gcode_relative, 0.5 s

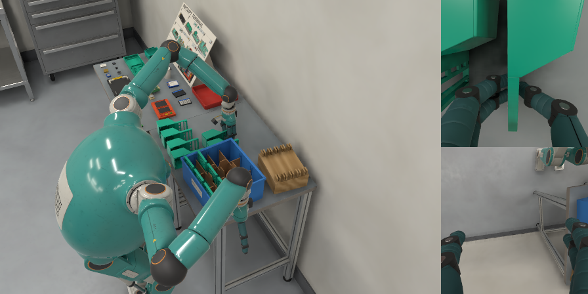R 299 -381 1042, -1 0 -100, 0 100 0, 126, tips 0 -75 146, 12 74 147, -12 74 147. L 511 261 815, -2 0 -100, -17 99 0, 1, tips 0 10 146, 12 -7 147, -12 -9 147. Base. Camera -25 -1134 2201, 24 67 -70, 94 -34 0

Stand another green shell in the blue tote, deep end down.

T2 G91 G1 X0.0 Y0.2 Z16.6 A0.0 B0.0 C0.0 S0.5
T2 M100 (thumb) 0.0 -3.9 -0.9
T2 M100 (index) 0.0 -3.0 -0.9
T2 M100 (middle) 0.0 3.6 0.1
